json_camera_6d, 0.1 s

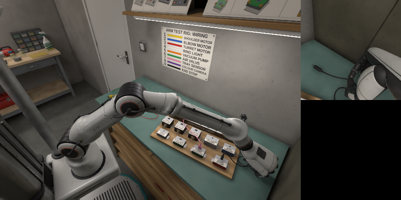R 499 308 713, 23 63 74, 77 34 -53, 0, tips 24 56 155, 26 74 157, 9 64 89, -14 61 79, -31 60 72. Base. Camera 731, -7 -80 -60
{"arm": {"position": [0.499, 0.308, 0.713], "rotation": [0.591, -0.693, 0.413, 0.775, 0.344, -0.530], "gripper": 0.000, "thumb": [0.024, 0.056, 0.155], "index": [0.026, 0.074, 0.157], "middle": [0.009, 0.064, 0.089], "ring": [-0.014, 0.061, 0.079], "little": [-0.031, 0.060, 0.072]}, "base": [0.000, 0.000, 0.000]}

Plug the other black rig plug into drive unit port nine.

{"arm": {"position": [0.496, 0.322, 0.720], "rotation": [0.594, -0.691, 0.412, 0.773, 0.347, -0.532], "gripper": 0.000, "thumb": [0.024, 0.061, 0.153], "index": [0.028, 0.068, 0.153], "middle": [0.009, 0.064, 0.089], "ring": [-0.014, 0.061, 0.079], "little": [-0.031, 0.060, 0.072]}, "base": [0.000, 0.000, 0.000]}
